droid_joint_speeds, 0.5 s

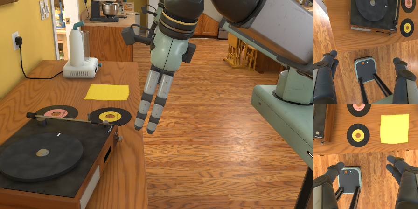R joints 30 114 103 9 -99 63, 538 -405 284, 30 1 -95, -1 -100 -1, 100, tips 0 -60 145, 12 57 146, -12 57 146. L joints 9 116 120 18 -106 77, 576 180 315, 20 -28 -94, -20 -95 24, 126, tips 0 75 145, 12 -74 147, -12 -74 147. Torso joints 702. Camera 619 679 532, -9 -90 -42, -100 8 5

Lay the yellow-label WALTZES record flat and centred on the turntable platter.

[-0.16, -0.38, 0.095, -0.15, 0.18, 0.27, 0.39, 0.000, 0.014, 0.001, 0.000, -0.012, 0.000, 0.000, -0.012, 0.000, 0.00, 0.00, 0.000, 0.00, 0.00, 0.00, 0.00, 0.000, 0.000, 0.000, 0.000, 0.000, 0.000, 0.000, 0.000, 0.000, 0.000]
